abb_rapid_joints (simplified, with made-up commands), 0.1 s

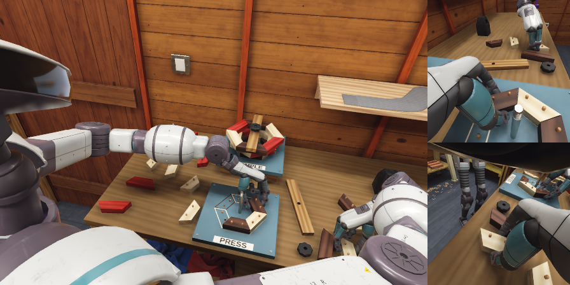R joints 83 37 -88 42 115 -103 -110, 700 -403 23, -23 -14 -96, -51 86 0, 18, tips 21 33 153, 22 87 154, 9 54 91. L joints 67 34 -75 95 74 -44 27, 654 -71 41, -27 -38 -88, -81 59 -1, 24, tips 23 -27 153, 23 -87 155, 9 -56 78. Torso joints 558. Base. Camera 3 -376 839, 63 49 -60, 62 -78 1
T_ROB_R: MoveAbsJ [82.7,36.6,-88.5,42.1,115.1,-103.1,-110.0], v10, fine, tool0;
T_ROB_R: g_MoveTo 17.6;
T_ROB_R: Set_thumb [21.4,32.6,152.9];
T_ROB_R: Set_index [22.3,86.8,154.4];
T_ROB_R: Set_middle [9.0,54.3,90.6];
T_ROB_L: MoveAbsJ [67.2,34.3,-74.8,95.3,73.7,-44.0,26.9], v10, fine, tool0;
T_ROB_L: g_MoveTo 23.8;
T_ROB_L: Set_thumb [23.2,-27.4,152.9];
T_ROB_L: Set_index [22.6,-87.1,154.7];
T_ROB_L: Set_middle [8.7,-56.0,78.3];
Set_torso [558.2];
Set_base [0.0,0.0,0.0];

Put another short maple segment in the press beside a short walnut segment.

T_ROB_R: MoveAbsJ [82.8,36.6,-88.4,42.1,115.0,-103.2,-110.0], v20, fine, tool0;
T_ROB_R: g_MoveTo 1.6;
T_ROB_R: Set_thumb [23.6,54.7,146.3];
T_ROB_R: Set_index [26.4,63.9,148.5];
T_ROB_R: Set_middle [8.9,54.3,86.6];
T_ROB_L: MoveAbsJ [68.0,34.8,-74.2,96.4,74.6,-45.2,26.8], v100, fine, tool0;
T_ROB_L: g_MoveTo 33.3;
T_ROB_L: Set_thumb [22.3,-20.6,152.8];
T_ROB_L: Set_index [21.6,-94.6,154.7];
T_ROB_L: Set_middle [8.7,-54.0,86.3];
Set_base [0.0,-0.1,0.0];
